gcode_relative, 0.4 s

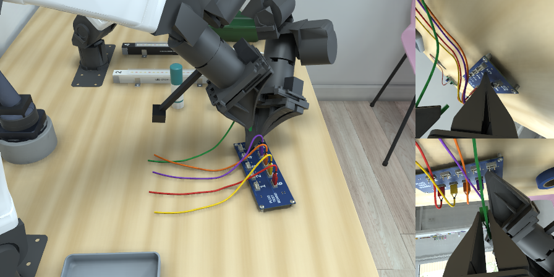R 394 -37 91, 67 14 -73, -22 97 -1, 11. L 407 -15 22, -14 -73 -67, 73 38 -57, 0. Camera 329 -578 514, 1 76 -65, 100 0 1

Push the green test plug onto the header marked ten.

T1 G91 G1 X20.7 Y13.5 Z-1.8 A0.6 B-0.7 C-0.2 S8.4
T2 G91 G1 X9.3 Y34.3 Z27.2 A0.8 B2.2 C0.2 S0.0
